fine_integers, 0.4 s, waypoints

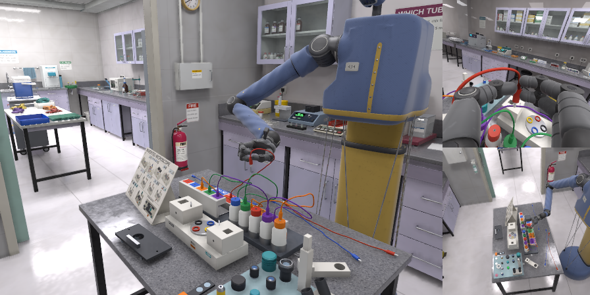R 760 -180 333, 96 29 -6, 29 -95 12, 3, tips 0 -10 158, 15 14 158, -15 17 160. Base. Camera 1669 499 690, -71 -65 -27, -68 74 -1
76013,-18024,33292,-21518,-4540,-20734,305,0,-986,15830,1517,1448,15801,-1517,1692,16010,0,0,0

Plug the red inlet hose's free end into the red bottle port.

77630,-14499,23066,-24343,-28,-22842,0,0,-397,15430,1517,1367,15786,-1517,1017,15722,-4,-1,1
